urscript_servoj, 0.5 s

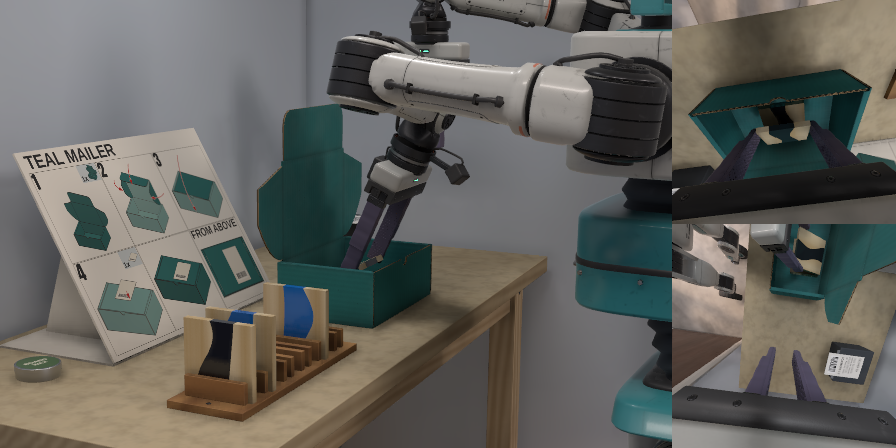R joints 117 44 -103 78 -73 100 -61, 522 -296 238, 0 0 -100, 100 7 0, 30. L joints 97 1 -103 87 73 -78 93, 514 -56 74, 41 3 -91, -7 100 0, 89. Torso joints 393. Base. Camera -261 1375 423, 49 -85 -18, -87 -50 0
servoj([2.0352, 0.7652, -1.7933, 1.3596, -1.2729, 1.7409, -1.0589]) # right
rq_move(195) # right
servoj([1.6929, 0.0166, -1.7930, 1.5118, 1.2795, -1.3655, 1.6313]) # left
rq_move(78) # left
set_torso([0.393])
set_base([0.000, 0.000, 0.0000])

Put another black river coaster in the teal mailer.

servoj([2.0343, 0.7642, -1.7935, 1.3574, -1.2729, 1.7409, -1.0604]) # right
servoj([1.6309, 0.0021, -1.8350, 1.5096, 1.2155, -1.3350, 1.6719]) # left
rq_move(47) # left
